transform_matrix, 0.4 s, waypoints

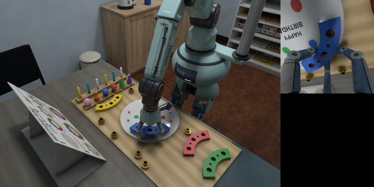R 499 123 51, -2 -1 -100, 72 69 -2, 48, tips 0 -37 147, 26 15 146, -26 15 146. Base. Camera 934 518 744, -54 -56 -63, -72 69 0
matrix: -0.695 0.719 -0.015 0.499 0.719 0.695 -0.012 0.123 0.002 -0.019 -1.000 0.051; gripper: 0.048; thumb: 0.000 -0.037 0.147; index: 0.026 0.015 0.146; middle: -0.026 0.015 0.146
base: 0.000 0.000 0.000

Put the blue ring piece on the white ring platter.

matrix: -0.695 0.719 -0.016 0.499 0.719 0.695 -0.012 0.123 0.002 -0.019 -1.000 0.042; gripper: 0.033; thumb: 0.000 -0.024 0.144; index: 0.024 0.008 0.144; middle: -0.024 0.008 0.144
